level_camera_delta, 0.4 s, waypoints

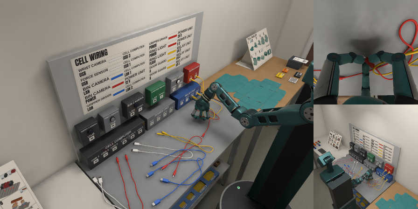R 296 955 1096, 0 100 0, 97 0 25, 9, tips 0 -12 134, 14 8 136, -9 5 134. Base. Camera 976, 1 61 79, 100 -1 0

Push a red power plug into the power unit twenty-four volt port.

R456448474500513500491t500510494i483490488m512493489 B500500500
